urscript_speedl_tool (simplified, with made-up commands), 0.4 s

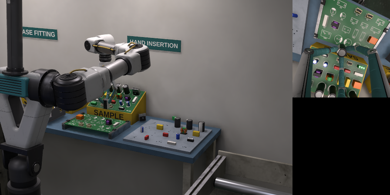R -197 679 2106, 0 100 0, -81 0 59, 23, tips 0 -16 198, 17 10 199, -15 10 198. Base. Camera 1604, 0 30 95, 100 0 0

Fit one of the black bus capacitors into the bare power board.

speedl(in_tool([0.015, 0.024, 0.075, -0.01, 0.01, -0.11]), a=5)
rq_move(242)
set_thumb([0.000, 0.000, 0.000])
set_index([0.000, 0.000, 0.000])
set_middle([0.000, 0.000, 0.000])
set_base([0.000, 0.000, 0.000])
